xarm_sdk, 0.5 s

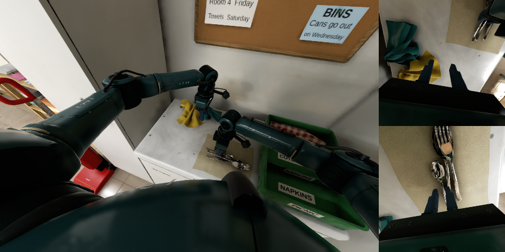R 458 -18 34, 2 -1 -100, -99 14 -2, 18. L 572 102 124, 0 -1 -100, -99 12 0, 40. Base. Camera 104 24 581, 62 20 -75, 31 -95 0
right.set_servo_cartesian([457.8, -18.0, 33.8, -179.0, -0.7, -97.8])
right.set_gripper_position(137)
left.set_servo_cartesian([571.7, 102.4, 123.9, 179.8, -0.5, -97.0])
left.set_gripper_position(306)
base.move(0.0, 0.0, 0.0)

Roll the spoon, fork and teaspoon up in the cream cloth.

right.set_servo_cartesian([449.2, -28.7, 63.1, -179.0, -0.7, -97.3])
right.set_gripper_position(184)
left.set_servo_cartesian([540.8, 104.0, 121.1, 179.9, -0.5, -97.0])
left.set_gripper_position(272)
base.move(0.0, -0.1, 0.0)
